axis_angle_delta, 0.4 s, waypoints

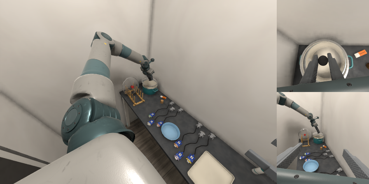R 488 -73 378, 29 93 -23, 94 -32 -10, 128. L 654 678 166, 47 11 -88, 17 -98 -3, 29. Camera 101 72 708, 41 62 -67, 83 -55 0

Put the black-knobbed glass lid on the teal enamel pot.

right position: 0.0 0.0 0.0; rotation: 0.67 -0.71 0.23 0.1
left position: 0.6 0.3 -0.2; rotation: -0.53 -0.45 0.72 2.5; gripper: 0.0
